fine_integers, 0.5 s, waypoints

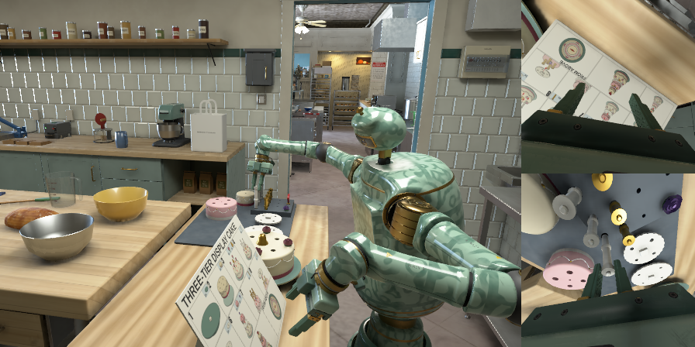R 504 -530 135, 16 34 -93, -91 42 0, 22. L 401 401 134, 51 -28 -81, -3 94 -34, 80. Base. Camera 473 1105 637, 1 -97 -26, -100 -1 1
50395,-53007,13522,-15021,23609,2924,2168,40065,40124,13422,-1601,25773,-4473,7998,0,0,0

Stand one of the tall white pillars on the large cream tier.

50940,-33816,18154,-15029,23605,2928,4,40061,40127,13420,-1599,25773,-4473,8003,2,9,0
